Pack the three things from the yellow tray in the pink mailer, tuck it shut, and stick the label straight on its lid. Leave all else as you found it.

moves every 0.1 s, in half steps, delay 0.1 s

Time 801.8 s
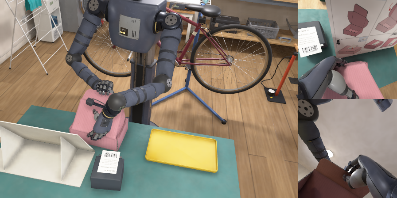C538 R463699507494481402510402519000t516540623i524553625m503551625r487550622l472552610e404704597 L451713470453557567511428569096t515511623i521395625m504395625r488390620l473394601e530683514

R495530481 Lr499507502l498502501
R494528479502500496500 Lr499507502
R496524478504500495500 Lr499507502l497501501
R495520476508500494500i497488494m501491495l501500500 Lr498508502
R495520476511500494500t503529486i497490495l500501500 Ll497501501
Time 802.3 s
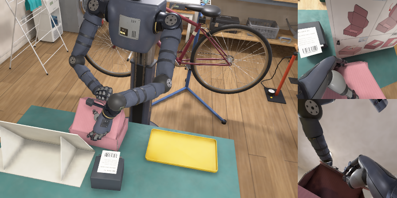C538 R462705503493479402507402520000t515538624i523550624m503552625r487551622l473549608e409706594 L451713470453557567511428569096t515511623i521395625m504395625r488391621l473396602e530683514

R495516481509500495500 Lr498509502
Lr499510503
R496512485t505529486i498490496m503486494r502491496 Lr499512503l498503502
Ll498504502
Rt505530485i498487494m502488495r501494497l499501501 Lr499513504
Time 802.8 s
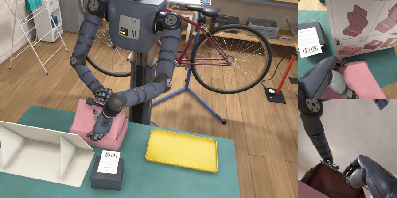C538 R462706502492481402506402519000t514538624i522551624m504555626r487553622l473550608e411706594 L451713470453558567511429569096t515511623i521395625m504394625r487390620l472394602e530683514

R497514487515498496500t502519493i499492497m500492497r501496499 Lr499513504l498504502
R497522490528498491500t500503499i500498499m499498499r500499500l500499500 L499504508500500500500r499514504l498502501
R495528491540498487500t501499500i501501500m499500500r501500500l501500499 L499504511497500500500
R496524488544498489500t501500499i501502499m499500498r500500499l501502499 L499506511496498501500r499515503l498501501
R495516486543500490500t501502499i501503500m499499498r500501499l500504500 L500506513494498502500
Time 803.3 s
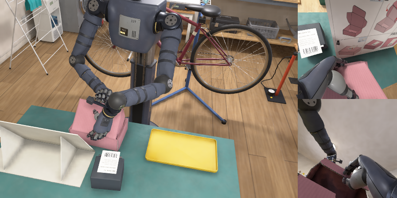C538 R462710502492499400501400501012t513530625i521552624m504562628r486559624l473550608e408707597 L451713470453560565512432572096t515511623i521395625m504395625r487392621l471395602e531684514

R495514491541500491500t501502498i500506500m500501497r500506500l499509500 L498506514493498500500r499515503l499502501
R498508494540498492500t501501499i500507501r501506499l499511501 L500504513491500502500r500513503l501502501
R499506498540498492500t501499500i499506501m501501499r501504498l499510501 L500502510491500502500r500510502l502500500
R500504500538500494500r501501499 L499504511491500502500r501507502
R500504503536500495500r500500499l500503500 L499506511490500503500t499500500r501505501
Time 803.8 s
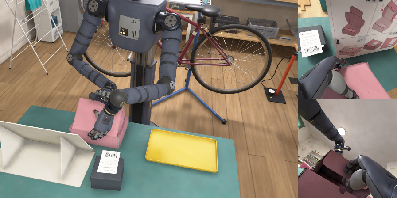C538 R461714501494535407494406465015t515531624i521561625m504562624r487563622l472563609e404707604 L451714472451565558513439578096t516512623i521395625m504395625r486400623l471397603e535688517

R500502503535500493500i500501500e491496505 L500506510488500501500r501504501
R501502502534500494500 L499508511488500501500t498499500r501502500
R501502502531500494500m500501501 L499508511488500501500r500501500
R500502503526498495500m500503502 L500510513487500503500r500500499
R498500501523498497500 L500512513487500503500r500499500
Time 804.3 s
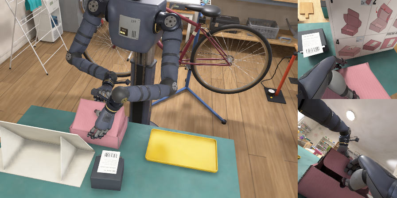C538 R462716503496563422489422438014t515531624i521562625m504559624r487563621l473565609e402707606 L452715473450570551514448585096t516512623i521395625m504395625r488400623l472396603e538691520

R499500498520500497500m501506503 L499514511486500501500t497498501r500498500
R500500500516500498500m501508503 L497516512486500501500r500497500
R498500501510500500500r500502501 L498518514484500502500t495498501r500496499
R498496507506500501500m500509503 L498520514481500502500
R498486517m499510503 L498518514478500501500t494497500
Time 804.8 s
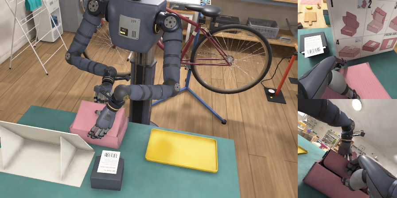C538 R462717505498574433489433427014t515531624i521562625m505558624r488561621l473565609e401706605 L452717474448575542515460590096t518513623i521395625m504395625r487396622l472396603e542695523

R490478520501498502500m499511503r500503501 L497516512474500502500t493496501
R474480512507490502500m499509502r500501500e454474503 L499514508471498505500
R458484505511480504500m500498499e427454500 L500510507471498505500
R446488496512474506500m500495498r500499500e416438502 L500508507468500504500e528516524
R440490491514472505500m500494498e414426500 L500508507468500504500
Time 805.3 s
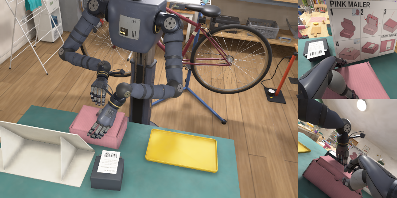C538 R456713509503578437498437422018t515531624i521562625m504567627r488564622l473565609e392701606 L452719476446581523515483597096t514512623i521395625m504395626r487395622l472396603e548700529

R437490488514472505500 L502506506472500504500
R440492488515472506500 L501506504478500504500
R440492488515470506500 L501506504481500505500
R443492488514474505500 L501506502484500502500t498497500
R451492489512480503500 L500504500
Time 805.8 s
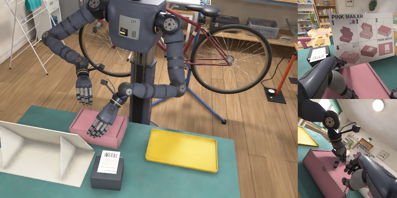C538 R440711506514586450524448418016t515531624i521562625m504562625r488563622l473565609e371679607 L452720477443582505516505599096t514511623i521395625m504395626r487395622l472396603e553703534

R467494493508486501500 Lt498497501
Lt499497501
R497502500503498500500 Lt499496501
hold
R499500498
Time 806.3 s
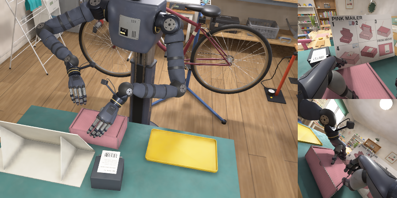C538 R434710506517588456531453417016t515531624i521562625m504562625r488563622l473565609e365667606 L452720476442582504516506599096t514512623i521395625m504395626r487395622l472396603e553704535

hold
Lt499496500
Lt500495501
hold
Lt499495501
Lt499495501
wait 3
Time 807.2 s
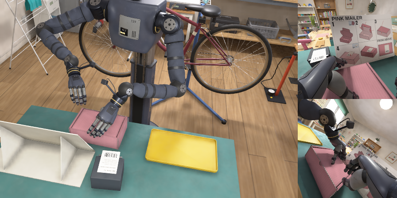C538 R434710505517588456531453417016t515531624i521562625m504562625r488563622l473565609e365666605 L452720477442582504516506599096t516510623i521395625m504395626r487395622l472396603e553704535

hold
hold
Lt498496501
hold
hold
hold
hold
Lt497496500
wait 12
Lt497497501
R499500498500498500500t500497500i500503500m500503500r500503500l500503500 L499502498t498487504i500507501m500504500r500504500l500504502
R494502492502492503500 L498484497495498496500t499480503i500514501m500511500r500511500l500509505
R482502483508486507500 L500464493491496495500t500483502i500514501m500511500r500511500
R475500477513480507500 L505450484485494491500t501493499i500511500m500511500r500511500l500506503
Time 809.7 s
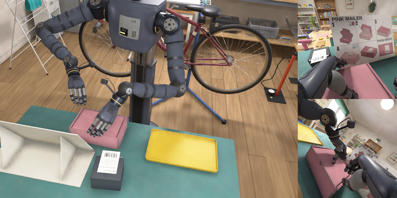C538 R434710505517589457534454418020t515530624i521564625m504564625r488565622l473567609e364665604 L452718476443582503515507599085t514501625i521403626m504399626r487399622l472400605e553703534

R470498475513478507500 L512450476483492488500t500497499i500510500m500512500r500511500l501508503
R470496475512480509500 L516470478482492486500t500493499i500510500m500512500r500511500l501509502
R481500479510480507500 L518490481482492486500t500490500i500510500m500512500r500511500l500510501
R477498477510484507500 L519498483482490486500t500490500i500511500m500512500r500512500l500512500
R466494473510484510500e566374422 L523502477481490485500t500491500i500506500m500512500r500512500l499511500e505494496
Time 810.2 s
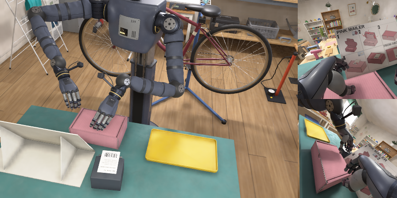C538 R427710499518594471553466422022t515528624i521565625m504565625r488566622l473568609e366636589 L455709470453587486510521597053t515487625i521420626m504418626r488417622l473415609e551701531

R464494472510482510500e564414436 L528506474479490483500t500497500i500507500m500506500r500505500l500505500e509494495
R466500476515478509500e549460452 L531506468477488483500t500497500m500504500r500504500l500505500
R466502476516476511500e536490462 L531506468475488481500t500500499i500503499
R469502476516478511500e528504468 L533508467474488480500t500493499i500504499m500503499
R477502483513484507500e522510473 L536510465473486478500t500500499i500500499m500501500
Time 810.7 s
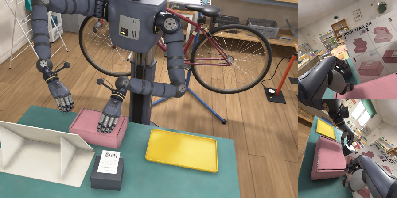C538 R417709492513598484569479431022t515528624i521565625m504565625r488566622l473568609e380617573 L464710462470588463505540592035t515479625i521430626m504429626r488428622l473426609e552701531

R487500490506490505500 L536510465473486481500t500496500i500502500m500501500
L534508466473486481500t500501500i500498500m500499500
L528506471477490483500
L521506479482492486500
L515504486488494491500
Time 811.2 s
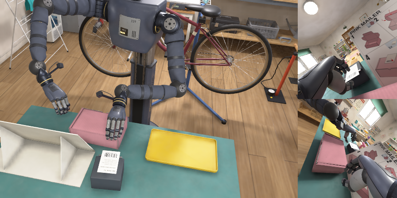C538 R414710490510599491576486436022t515528624i521565625m504565625r488566622l473568609e383618569 L474712451492579440504561579031t515476624i521430625m504430625r488429622l473427609e553701531

hold
hold
R500500500
L500500500
L499514496493500500500
L501532489483500501500
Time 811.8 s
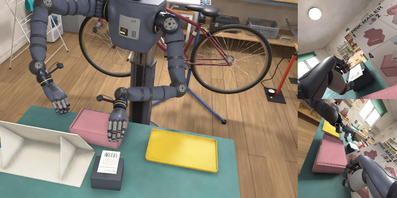C538 R414710489511599491576486436022t515528624i521565625m504565625r488566622l473568609e383618569 L476713449496576436504564576032t515477624i521430625m504429625r488429622l473427609e553701531

L502540486478500501500
L501536482478500501500
L500524480486500501500
L499510478
L499504476e495492486
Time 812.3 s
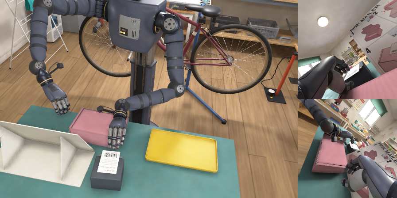C538 R414710489511599491576486436022t515528624i521565625m504565625r488566622l473568609e383618569 L476720445496565424504576565032t515477624i521430625m504429625r488429622l473427609e551703534

L500502474e495490484
L501500482
hold
hold
hold
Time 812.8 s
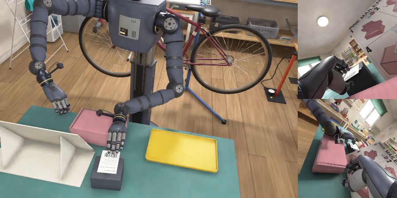C538 R414710489511599491576486436022t515528624i521565625m504565625r488566622l473568609e383618569 L476721440496565424504576565032t515477624i521430625m504429625r488429622l473427609e550701531

hold
Lt500496500i500503500m500505500r500506500l500505500
hold
Li500503500r500506500l500505500
Lt500497500i500503500m500505500r500506499l500505500
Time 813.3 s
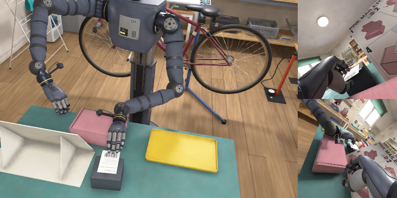C538 R414710489511599491576486436022t515528624i521565625m504565625r488566622l473568609e383618569 L476721440496565424504576565026t515474624i521432625m504433625r488434622l473431609e550701531

Li500503500m500505500r500506500l500505500
Lt500497500i500504500m500505500r500506500l500505500
Lt500497500m500505500r500505500l500505500
Lt500497500i500504500m500505500r500506500l500505500
Lt500497500i500504500m500505500r500506500l500505500
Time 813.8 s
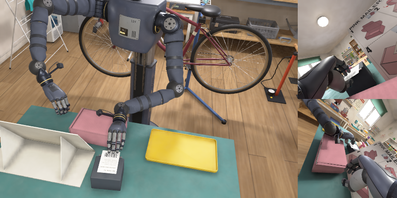C538 R414710489511599491576486436022t515528624i521565625m504565625r488566622l473568609e383618569 L476721440496565424504576565017t515470624i521437625m504440625r488442622l473438609e550701531

Lt500497500m500505500r500505500l500505500
Lt500496500i500504500m500505500r500504500l500505500
Lt500496500i500504500m500505500l500505500
Lt500496500i500504500m500504500
Lt500496500i500504500m500501500
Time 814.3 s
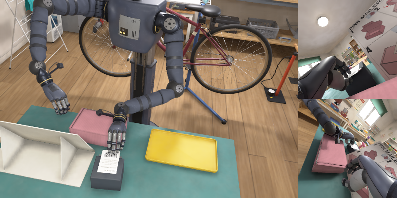C538 R414710489511599491576486436022t515528624i521565625m504565625r488566622l473568609e383618569 L476721440496565424504576565006t515466624i521443625m504447626r487449622l473446609e550701531

Lt500495500i500504500
Lt500499500i500504500
Lt500498499m500502499r500501500l500501500
Lt500493498i500501499m500504498r500503500l500503500
Lt501487496i499503498m500505498
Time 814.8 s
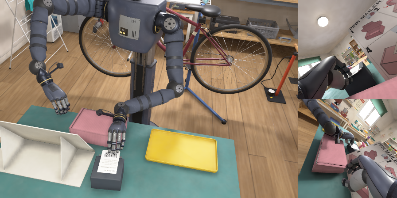C538 R414710489511599491576486436022t515528624i521565625m504565625r488566622l473568609e383618569 L476721440496565424504576565003t515465625i521448625m504447626r487449622l473447609e550701531

Lt501486496i499503498
L500498497t501490497i500502499r500503499
L499490496t501490497r501504498
L499480496t501489496i500503499m501506497l500501500
L501474502t501489496r501504498
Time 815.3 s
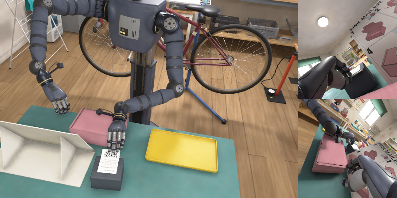C538 R414710490511599491576486436022t515528624i521565625m504565625r488566622l473568609e383618569 L476719440496565424504576564000t515462624i521449624m503448626r487451622l473450609e550701531

L500466510t501489496i499504498
L501452517t501489496i499506497r500501499
L500438520t501490497i500506498
L498430524e513490490
L492432532500502500500
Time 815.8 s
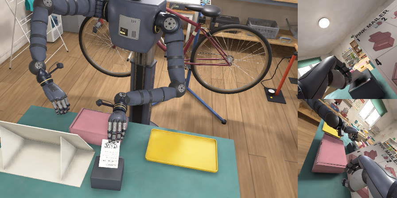C538 R414710490511599491576486436022t515528624i521565625m504565625r488566622l473568609e383618569 L476706443496565424504576565000t515460623i521448624m504450625r488454620l473451609e552700530

L479446551500506500500
L467464568500506500500
L457484579500508500500
L452498582500510500500e480516520
L451504583500508500500i499507497m500504498e477516520
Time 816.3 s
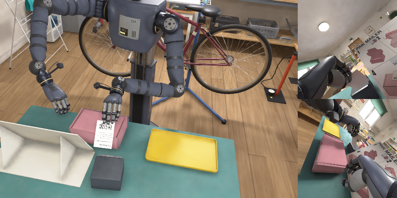C538 R414710490511599491576486436022t515528624i521565625m504565625r488566622l473568609e383618569 L467696460491565424507576564000t515460623i521448625m504449625r488454620l473451609e551702532

L451504583500508500500
L451504583500510500500
L454504578500510500500
L463502564
L474502545500504500500e481508512
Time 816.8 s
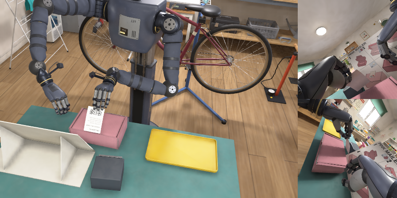C538 R414710490511599491576486436022t515528624i521565625m504565625r488566622l473568609e383618569 L454697483485565425513576563000t515460624i521448624m503449625r488454620l473451609e544707539

L489502521
L498500504
hold
hold
R515502496501494502500 L498502504498510491500
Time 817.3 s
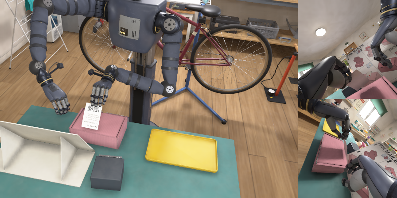C538 R414710489511599491576486436022t515528624i521565625m504565625r488566622l473568609e383618569 L452697487484565425514576563000t515460624i521448624m503449625r488454620l473451609e541708540

R530504490504486505500e517512482 L499504508497518482500
R539506485505484506500e520518477 L504508505497514487500
R538506484504484505500e523516477 L503512500
R536506488502484506500e523518475 L500516503
R533506487502484506500e523518480 L499520506
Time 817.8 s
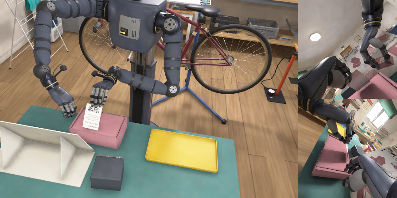C538 R422711486507600495584491446022t515528624i521565625m504565625r488566622l473568609e387621564 L452699488483565426526576560000t515460624i521448624m503449625r488454620l473451609e545707538

R535504486504484505500e524522479 L501520514t500490496i499507497
R536504488504484505500e524522479 L506522521
R536506488502484506500e526522478 L507524522
R533506487502486506500e525522480 L505526524
R520502493502492503500 L503528520
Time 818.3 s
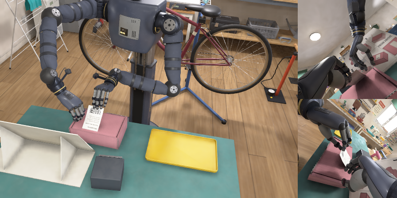C538 R432713483502600499591497460022t515528624i521565625m504565625r488566622l473568609e394627558 L453706493483565426526576560000t515460623i520448624m503449625r488454620l473451609e547708542

R506500498 L502528516
L501526512
L502524509
L502522506
L502518503
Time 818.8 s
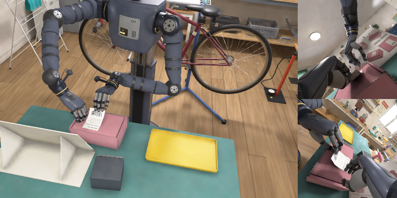C538 R433713482501600500592499462022t515528624i521565625m504565625r488566622l473568609e397628557 L453713496483565426526576560000t515460623i520448624m503449625r488454620l473451609e549710545

hold
hold
Lt500491497i500508497
hold
R503500500 L500500500
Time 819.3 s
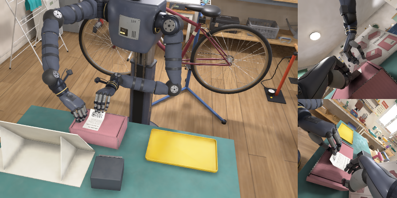C538 R433713482501600500592499461022t515528624i521565625m504565625r488566622l473568609e396628557 L453715496483565426526576560000t515460623i521448624m503450625r488454620l473451609e549711546

R513502497 L500500500500498500500
R528504494e506514495 L500500500500496500500
R544506489e510526493 L500500500500496500500
R553508487e517526489 L500500500500496500500
R557510486e522530486
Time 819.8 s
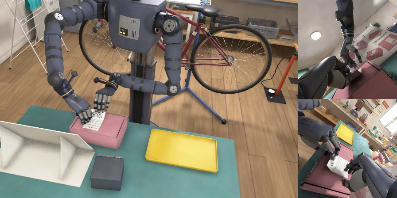C538 R441714480501600500592499462022t515528624i521565625m504565625r488566622l473568609e398631556 L453715496485565425524576561000t515460624i521449624m503450625r488454620l473451609e548711547

R553514487e521530489 L500500500
R535520493 Le499496496
R516522498
R503524500
R500526503
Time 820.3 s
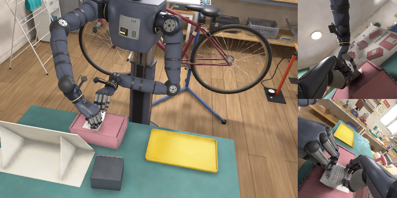C538 R450719478501600500592499461022t515528624i521565625m504565625r488566622l473568609e404638553 L453715496485565425524576561000t515460624i521449624m503450625r488454620l473451609e548711547

R501520504
hold
Rt501499501
hold
hold
